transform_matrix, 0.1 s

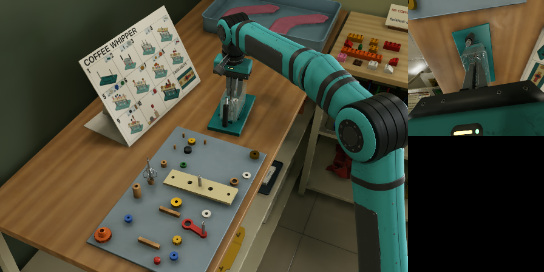R 484 -659 114, 0 -2 -100, 98 -22 0, 4. Camera 458 527 980, 7 -74 -67, -100 -10 1
matrix: 0.221 0.975 0.000 0.484 0.975 -0.221 -0.018 -0.659 -0.018 0.004 -1.000 0.114; gripper: 0.004

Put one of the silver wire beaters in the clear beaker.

matrix: 0.221 0.975 -0.023 0.485 0.975 -0.221 -0.015 -0.660 -0.020 -0.019 -1.000 0.114; gripper: 0.000
